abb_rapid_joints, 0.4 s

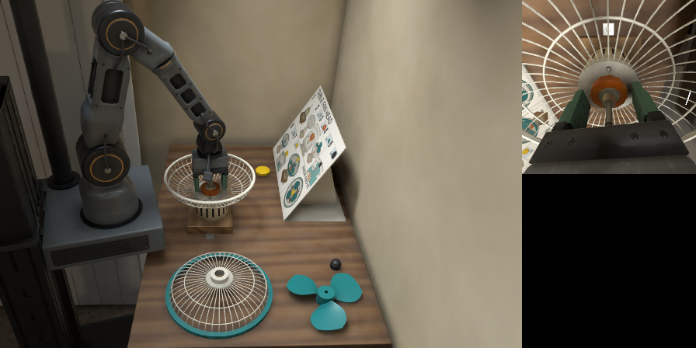R joints -7 7 143 0 30 102, 334 34 133, 0 0 -100, -100 9 0, 67. Torso joints 543. Base. Camera 96 -1012 901, 29 77 -56, 95 -32 5
MoveAbsJ [-7.0,7.0,142.6,0.1,30.4,102.3], vmax, fine, tool0;
g_MoveTo 66.9;
Set_torso [542.7];
Set_base [0.0,0.0,0.0];

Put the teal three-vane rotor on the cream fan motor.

MoveAbsJ [-6.8,0.5,141.3,0.1,38.2,102.3], vmax, fine, tool0;
